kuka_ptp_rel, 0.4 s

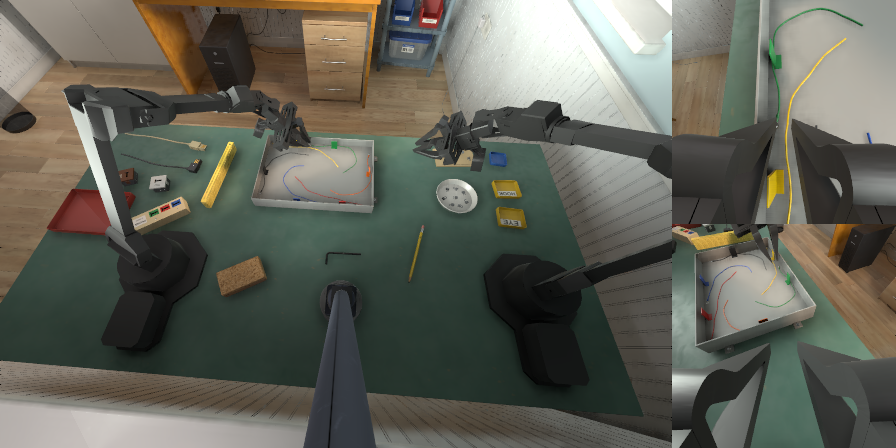R joints 26 2 119 58 38 94, 403 -184 135, 24 69 -68, 95 -32 0, 24. L joints 27 30 91 42 43 83, 490 144 37, 11 -57 -82, -98 7 -19, 14. Camera -98 5 647, 44 3 -90, 7 -100 0

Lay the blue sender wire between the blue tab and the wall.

L: PTP_REL {A1 -0.87, A2 -2.71, A3 -4.70, A4 -1.97, A5 11.97, A6 -0.83}
L: GRIP(13.4)
